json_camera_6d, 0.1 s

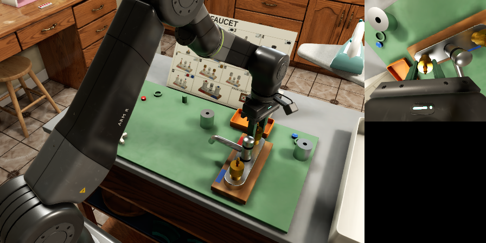R 215 30 904, 0 75 66, -76 43 -49, 35. Base. Camera 715, 0 -75 -66
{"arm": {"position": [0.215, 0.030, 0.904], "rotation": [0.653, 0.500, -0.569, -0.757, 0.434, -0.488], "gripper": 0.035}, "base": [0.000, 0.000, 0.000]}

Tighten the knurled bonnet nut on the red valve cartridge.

{"arm": {"position": [0.215, 0.031, 0.904], "rotation": [0.229, 0.643, -0.731, -0.974, 0.153, -0.170], "gripper": 0.025}, "base": [0.000, 0.000, 0.000]}
